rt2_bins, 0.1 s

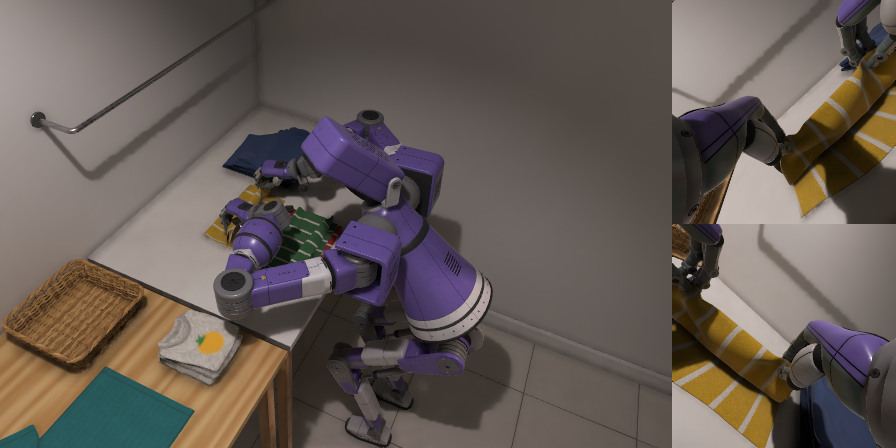R 548 -98 890, 42 0 -91, 89 21 41, 0, tips 15 47 120, 18 61 125, 4 57 124, -13 54 122. L 540 92 889, 42 1 -91, -89 20 -41, 0, tips 17 -47 120, 16 -60 125, 4 -57 125, -13 -53 122. Base. Camera -191 1063 2032, 27 -67 -69, -90 -42 5

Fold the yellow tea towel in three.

0 125 128 124 128 128 128 255 128 128 128 128 128 128 128 128 128 128 128 128 126 128 124 128 128 128 255 128 128 128 128 128 128 128 128 128 128 128 128 128 128 128
